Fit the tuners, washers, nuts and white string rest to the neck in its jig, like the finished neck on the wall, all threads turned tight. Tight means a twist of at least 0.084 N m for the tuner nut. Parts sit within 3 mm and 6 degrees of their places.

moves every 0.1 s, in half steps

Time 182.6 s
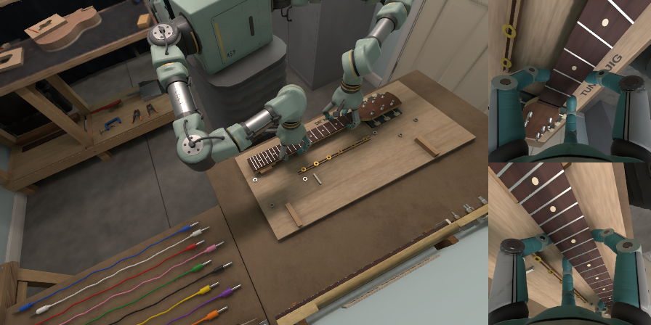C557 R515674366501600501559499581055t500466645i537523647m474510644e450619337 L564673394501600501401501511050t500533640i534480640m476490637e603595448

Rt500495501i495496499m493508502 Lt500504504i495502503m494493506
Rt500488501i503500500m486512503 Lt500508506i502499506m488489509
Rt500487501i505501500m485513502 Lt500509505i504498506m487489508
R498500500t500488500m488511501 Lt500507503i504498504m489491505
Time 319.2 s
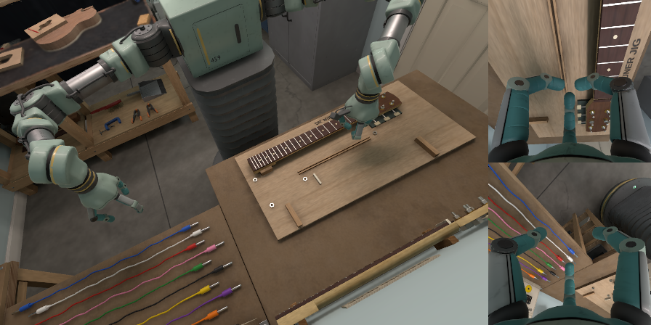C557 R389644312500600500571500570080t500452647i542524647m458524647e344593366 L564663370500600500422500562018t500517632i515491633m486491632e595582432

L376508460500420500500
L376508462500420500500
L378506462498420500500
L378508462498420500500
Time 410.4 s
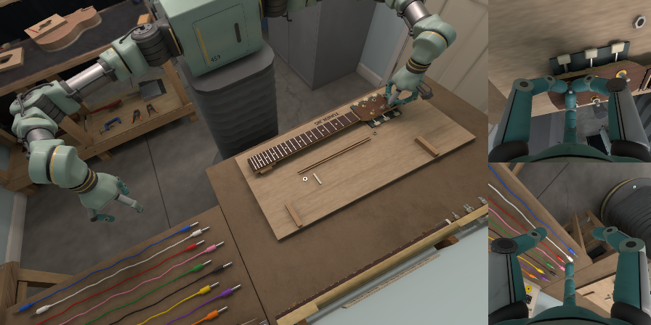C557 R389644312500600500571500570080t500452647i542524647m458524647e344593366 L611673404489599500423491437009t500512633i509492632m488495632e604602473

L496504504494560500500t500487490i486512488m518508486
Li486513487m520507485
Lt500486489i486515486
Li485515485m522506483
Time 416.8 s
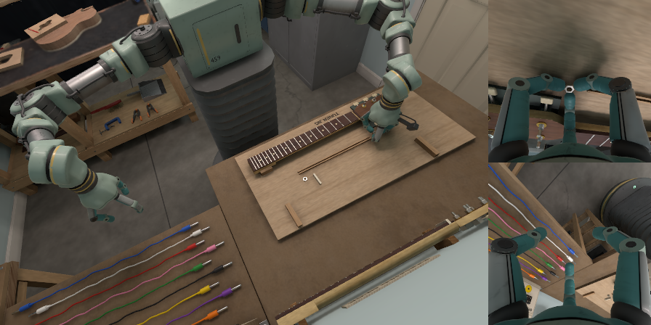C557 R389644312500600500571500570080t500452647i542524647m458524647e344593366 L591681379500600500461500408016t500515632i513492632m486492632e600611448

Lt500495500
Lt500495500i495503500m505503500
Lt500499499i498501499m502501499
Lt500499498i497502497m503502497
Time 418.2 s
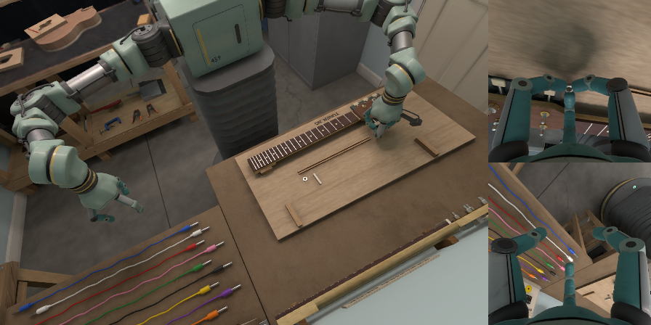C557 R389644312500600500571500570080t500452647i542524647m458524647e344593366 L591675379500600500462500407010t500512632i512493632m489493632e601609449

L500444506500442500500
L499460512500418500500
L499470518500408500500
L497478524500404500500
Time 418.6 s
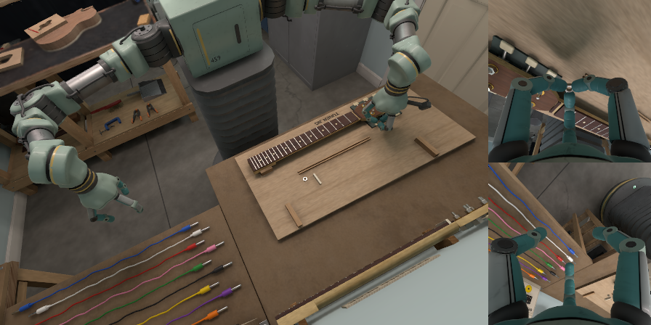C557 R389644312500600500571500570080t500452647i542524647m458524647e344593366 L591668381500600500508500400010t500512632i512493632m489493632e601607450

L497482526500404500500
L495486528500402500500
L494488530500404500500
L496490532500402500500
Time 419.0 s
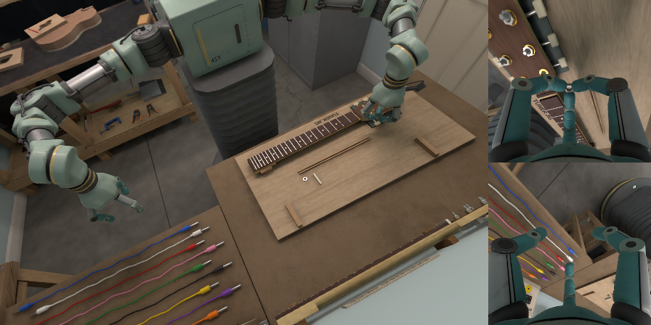C557 R389644312500600500571500570080t500452647i542524647m458524647e344593366 L590666385500600500560500420010t500512632i512493632m489493632e602608454

L496492532500404500500
L496494532500402500500
L496496532502404500500
L494496532500404502500
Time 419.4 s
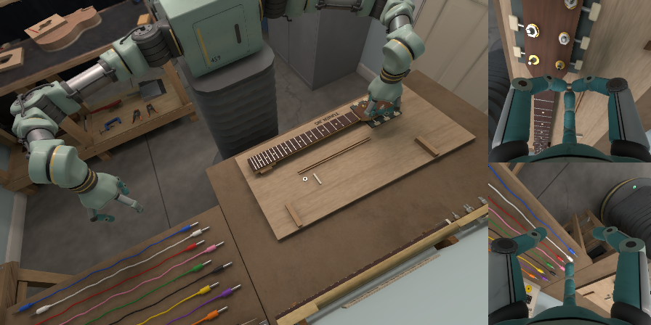C557 R389644312500600500571500570080t500452647i542524647m458524647e344593366 L589665390500600500594500466010t500512632i512493632m489493632e602610459

L494496532500404500500
L496496532500402500500
L496496532500402500500
L496496532500402500500
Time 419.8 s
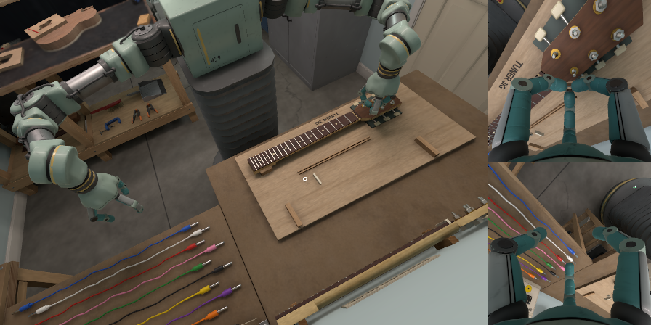C557 R389644312500600500571500570080t500452647i542524647m458524647e344593366 L589665395500600500597500523010t500512632i512493632m489493632e602612464

L496496532500404500500
L494496532500404500500
L494496532500404500500
L494496532500402500500
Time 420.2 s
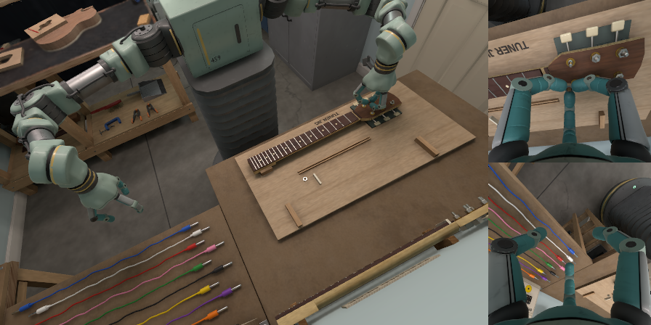C557 R389644312500600500571500570080t500452647i542524647m458524647e344593366 L588665400500600500570500572010t500512632i512493632m489493632e602613469

L496498532500404500500
L496498530500408500500
L497498528500416502500
L497500522500432500500
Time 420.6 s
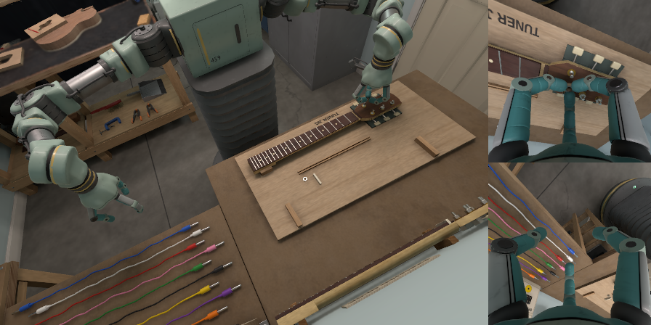C557 R389644312500600500571500570080t500452647i542524647m458524647e344593366 L587665405500600500524500597010t500512632i512493632m489493632e602615473

L497502516500452500500
L497502510500474500500
hold
L500498502
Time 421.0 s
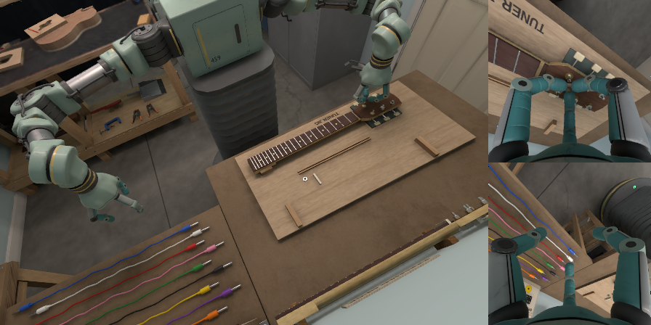C557 R389644312500600500571500570080t500452647i542524647m458524647e344593366 L587665407500600500508500600010t500512632i512493632m489493632e601616475

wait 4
L500500502
L500506502
L500510502500498500500
L500512502
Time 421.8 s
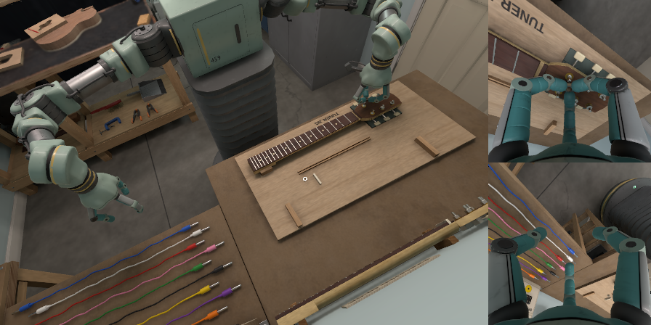C557 R389644312500600500571500570080t500452647i542524647m458524647e344593366 L587666406500600500508500600010t500512632i512493632m489493632e601616475

L500512502
L500512502
L500510502
L500508502
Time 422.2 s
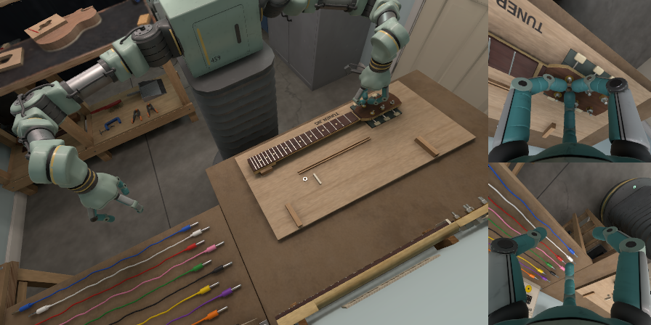C557 R389644312500600500571500570080t500452647i542524647m458524647e344593366 L587668406500600500507500600010t500512632i512493632m489493632e601617475

L500506502
L500506502
L500508502
L498508502
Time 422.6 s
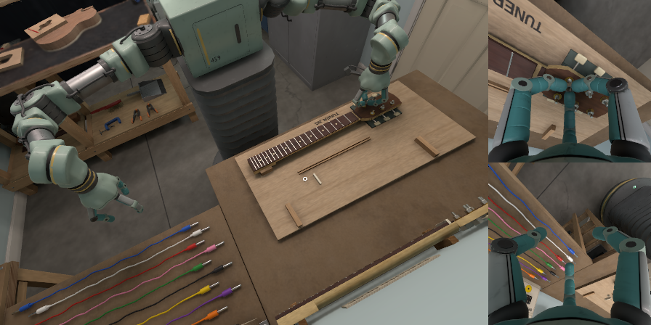C557 R389644312500600500571500570080t500452647i542524647m458524647e344593366 L587670406500600500507500600010t500512632i512493632m489493632e601618475

L498508502
L500506502t500499500i497501498m502502498
L500504502
L500502502
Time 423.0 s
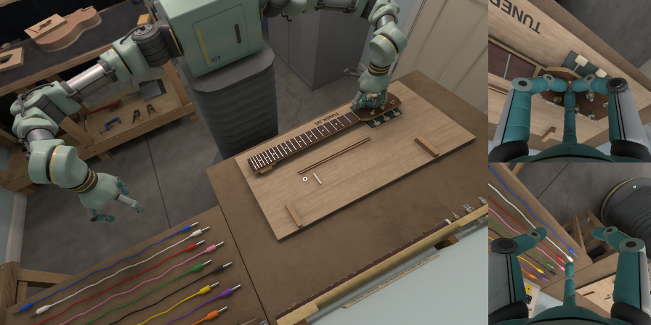C557 R389644312500600500571500570080t500452647i542524647m458524647e344593366 L587672406500600500507500600010t500512632i511493632m489494632e601619475

L500502502
hold
hold
hold
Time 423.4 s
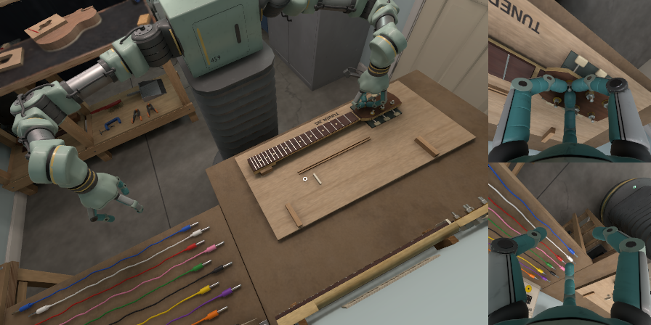C557 R389644312500600500571500570080t500452647i542524647m458524647e344593366 L587672406500600500507500600009t500512633i511493631m489495631e601619475

hold
L500496502t500499500i499501500m501500500
L500494502t500500499i499500500m500500501
L500492502t500501500i501499500m499499500
hold
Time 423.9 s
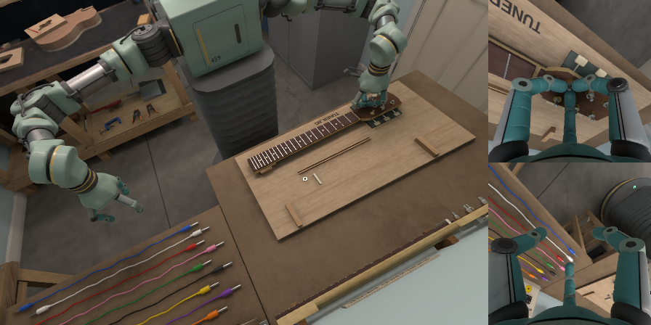C557 R389644312500600500571500570080t500452647i542524647m458524647e344593366 L587671406500600500507500600010t500513632i511493632m489494631e601619475

L500498502m499500500
L500502502t500496500i498502501m503501501
Lt500495500
Lt500495500i497503501
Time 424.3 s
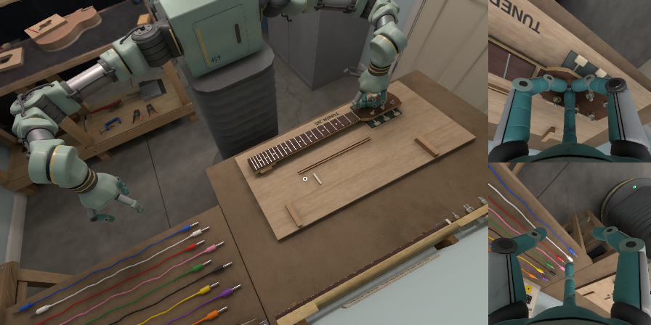C557 R389644312500600500571500570080t500452647i542524647m458524647e344593366 L587671406500600500507500600008t500511633i511493633m490494633e601619475

Lt500499499i499501499m501501499
Lt500497497i496503496m504503496
hold
L500500502500508500500m504502497
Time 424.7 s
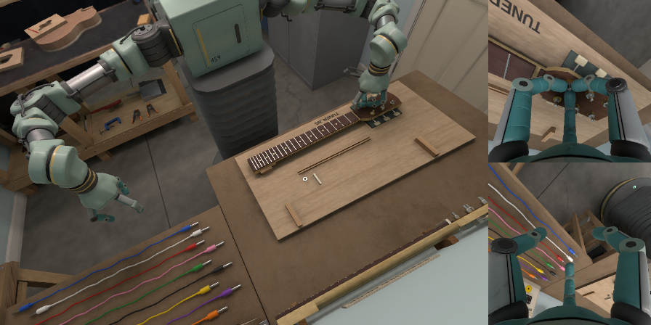C557 R389644312500600500571500570080t500452647i542524647m458524647e344593366 L587671406500600500507500600008t500512633i511493632m490495632e601619475

L500500502500548498500
L500500502500596498500
L500500502500632498500
L500500502500646500500
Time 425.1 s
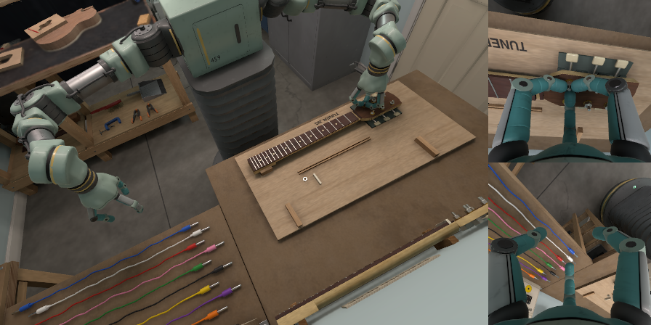C557 R389644312500600500571500570080t500452647i542524647m458524647e344593366 L587672406501600500557499582008t500512632i510493632m490495632e601616475

L500500502500648500500
L500500502502648498500t500496498i495504497m505502497
L500500502502648498500t500495497i495504496m506503496
L500500502502648498500i494505495m507503495
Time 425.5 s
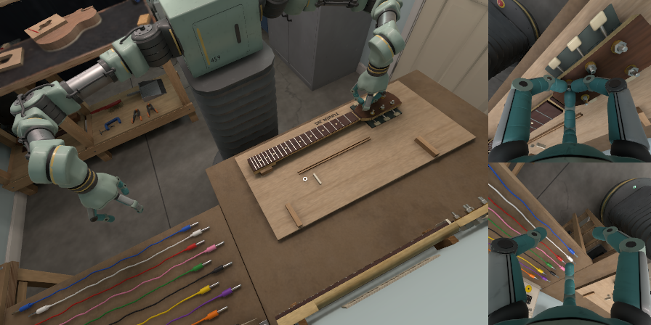C557 R389644312500600500571500570080t500452647i542524647m458524647e344593366 L587672406502600500600498509008t500511632i510493632m490495632e602613475

L500500502502648498500
L500500502502648498500t500494496i492506494m508504494
L500500502504648498500
L500500504504648498500
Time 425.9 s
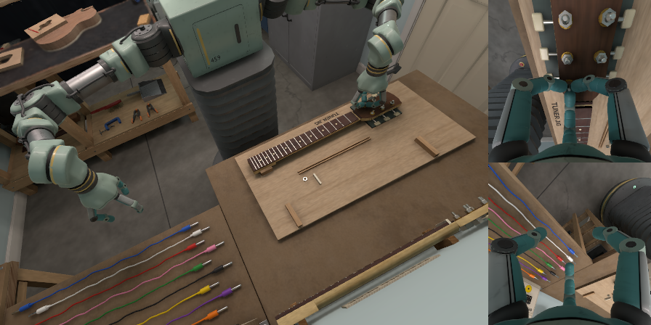C557 R389644312500600500571500570080t500452647i542524647m458524647e344593366 L587672406503600500571498429008t500511632i510493632m490495632e603610475

L500500502504648498500
L502500502504648498500
L502500502506648498500
L502500502506648498500
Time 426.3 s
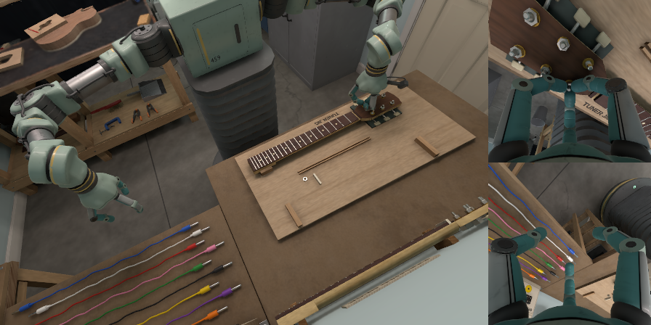C557 R389644312500600500571500570080t500452647i542524647m458524647e344593366 L587672406504600500491501400008t500511632i510493632m490495632e603607474

L502500502506648498500
L502500502506648498500
L502500502506648498500
L502500502506648500500
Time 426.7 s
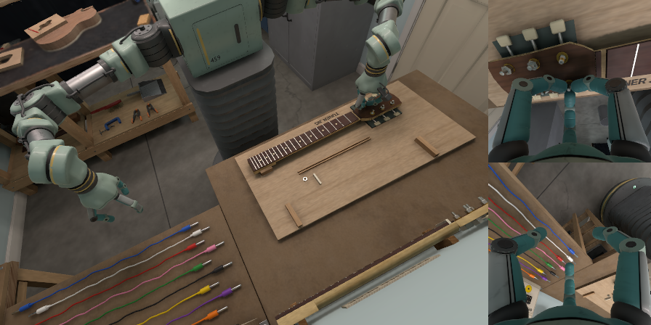C557 R389644312500600500571500570080t500452647i542524647m458524647e344593366 L587672406505600500418504443008t500511632i510493632m490495632e603605474

L502500502506648500500
L502500502506648500500m509504494
L502500500506648498500
L502500500508648498500
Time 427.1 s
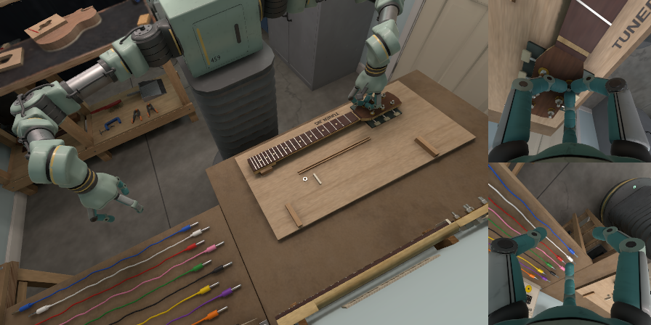C557 R389644312500600500571500570080t500452647i542524647m458524647e344593366 L587672406505600500404505526008t500511632i510493632m490495632e604603474

L500500500508648498500
L500500500508640498500
L500500500506600498500
hold
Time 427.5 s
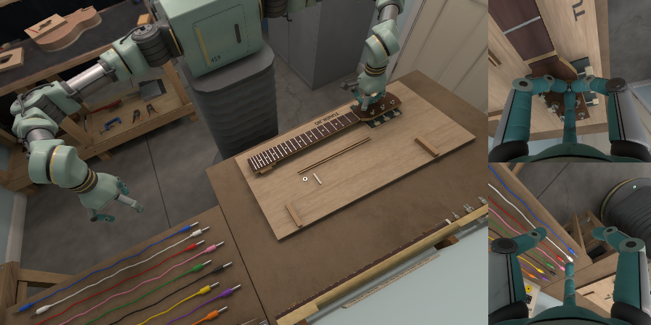C557 R389644312500600500571500570080t500452647i542524647m458524647e344593366 L587672406506600500446503584008t500511632i510493632m490495632e604602473

L500500500500518500500
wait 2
L500500500500498500500
Lt500496498i494505496m507503495
L500498500t500499499i498502498m503501498
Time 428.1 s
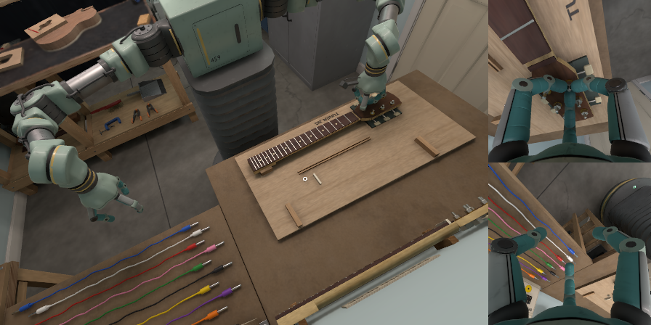C557 R389644312500600500571500570080t500452647i542524647m458524647e344593366 L587672406506600500449503586008t500511632i510493632m490495632e604602473

L500494500500492500500t500501500i501500500m499500500
L500492500496450500500t500502500i502499500m498499500
L500488502494404500500
L498490502492368500500i501499500
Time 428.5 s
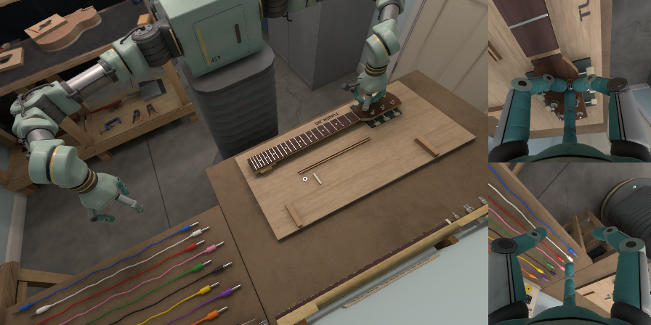C557 R389644312500600500571500570080t500452647i542524647m458524647e344593366 L587671406506600500431504572011t500514633i512493632m489494632e604602473

L498492502492356500500m499499500
L498496502492354500500t500501500e500506496
L500498502492352500500
L500498502490352499500
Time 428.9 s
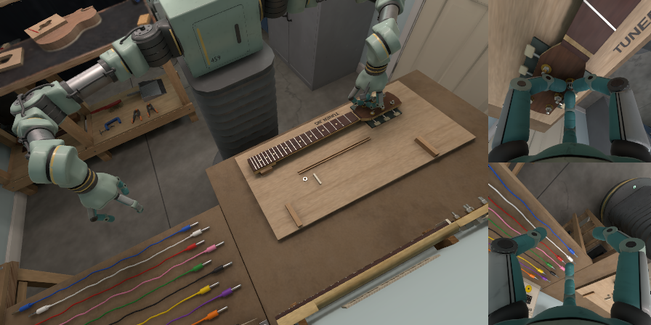C557 R389644312500600500571500570080t500452647i542524647m458524647e344593366 L587670406506600500400506495012t500514632i512492632m488493632e604603473

L500498502490352499500
L500498502490352499500
L500498504492352502500
L500498502492352502500
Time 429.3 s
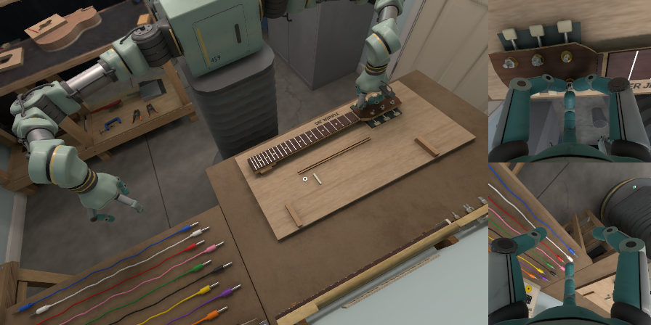C557 R389644312500600500571500570080t500452647i542524647m458524647e344593366 L587670406506600500440503420013t500514632i512492632m488493632e603605474

L500498502492352500500
L500498502492352500500
L500498502492352500500
L500498502490352499500
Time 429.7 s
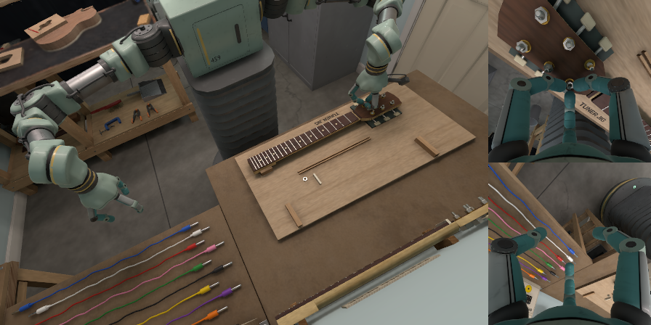C557 R389644312500600500571500570080t500452647i542524647m458524647e344593366 L587670406505600500522499403013t500514632i512492632m488493632e603608474

L500498502492352500500
L498498504492352500500
L500498502492352500500
L500498502492352500500
